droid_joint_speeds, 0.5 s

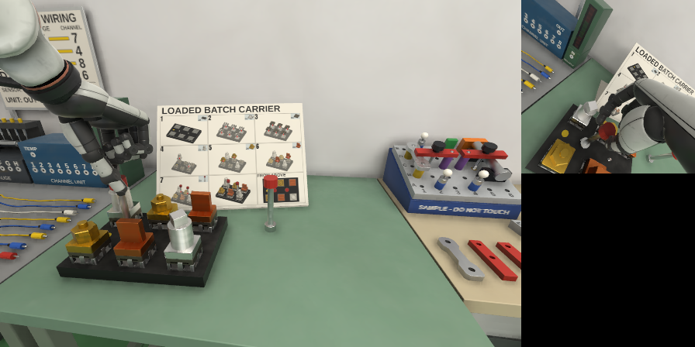R joints 16 -14 118 5 47 -41, 545 -77 983, 2 -1 -100, 100 5 2, 2, tips 1 51 177, 41 85 177, 9 63 99, -14 58 88, -31 58 79. Torso joints 361. Base. Camera 160 -420 1180, 91 13 -40, 14 -99 -1

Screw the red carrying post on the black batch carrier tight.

[0.00, 0.00, 0.00, 0.00, 0.00, 0.00, 1.00, 0.018, 0.000, -0.001, -0.012, -0.001, -0.002, 0.000, 0.000, 0.000, 0.000, 0.000, 0.000, 0.000, 0.000, 0.000, 0.000, 0.000, 0.000, 0.000]
